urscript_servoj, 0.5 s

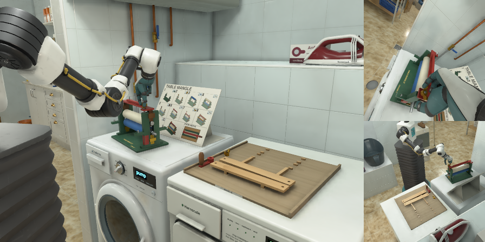R joints 51 5 73 27 -94 -34, 638 -200 1081, 0 0 -100, 77 64 0, 22, tips 15 19 124, 16 70 125, 7 43 74, -10 40 66, -22 40 59. Torso joints 443. Base. Camera -469 -641 1306, 94 22 -26, 22 -97 -2
servoj([0.8965, 0.0834, 1.2667, 0.4727, -1.6406, -0.5893])
rq_move(196)
set_thumb([0.015, 0.019, 0.124])
set_index([0.016, 0.070, 0.125])
set_middle([0.007, 0.043, 0.074])
set_ring([-0.010, 0.040, 0.066])
set_little([-0.022, 0.040, 0.059])
set_torso([0.443])
set_base([0.000, 0.000, 0.0000])

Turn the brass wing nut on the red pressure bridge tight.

servoj([0.9261, 0.1595, 1.2008, 0.5403, -1.6196, -0.6332])
rq_move(188)
set_index([0.015, 0.076, 0.125])
set_ring([-0.010, 0.041, 0.065])
set_base([0.000, 0.000, -0.0001])
